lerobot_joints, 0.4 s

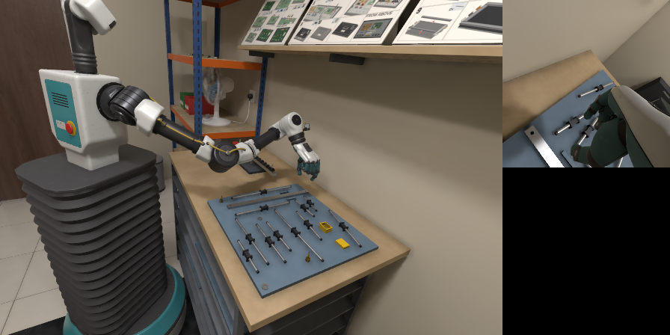R joints 37 50 67 5 -103 77, 407 -689 127, 1 1 -100, -28 -96 -1, 27, tips 15 17 125, 15 76 125, 6 43 74, -10 40 66, -21 39 59. Torso joints 329. Base. Camera -477 -846 542, 82 38 -42, 46 -89 9
{"j1.pos": 37.3, "j2.pos": 50.2, "j3.pos": 66.7, "j4.pos": 5.0, "j5.pos": -102.6, "j6.pos": 77.4, "grip.pos": 28, "thumb_x.pos": 14.7, "thumb_y.pos": 17.5, "thumb_z.pos": 124.5, "index_x.pos": 15.1, "index_y.pos": 75.5, "index_z.pos": 125.3, "middle_x.pos": 6.2, "middle_y.pos": 43.2, "middle_z.pos": 73.7, "ring_x.pos": -9.9, "ring_y.pos": 40.2, "ring_z.pos": 65.7, "little_x.pos": -21.0, "little_y.pos": 39.0, "little_z.pos": 59.4, "t1.pos": 329.3, "forward.pos": 0.0, "left.pos": 0.0, "turn_left.pos": 0.0}

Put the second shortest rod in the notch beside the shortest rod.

{"j1.pos": 43.4, "j2.pos": 47.8, "j3.pos": 46.2, "j4.pos": -2.2, "j5.pos": -94.0, "j6.pos": 85.1, "grip.pos": 28, "thumb_x.pos": 14.8, "thumb_y.pos": 17.1, "thumb_z.pos": 124.6, "index_x.pos": 15.1, "index_y.pos": 76.2, "index_z.pos": 125.3, "middle_x.pos": 6.3, "middle_y.pos": 43.1, "middle_z.pos": 73.2, "ring_x.pos": -9.9, "ring_y.pos": 40.3, "ring_z.pos": 65.3, "little_x.pos": -20.7, "little_y.pos": 39.0, "little_z.pos": 59.4, "t1.pos": 329.3, "forward.pos": 0.2, "left.pos": 0.1, "turn_left.pos": 0.0}
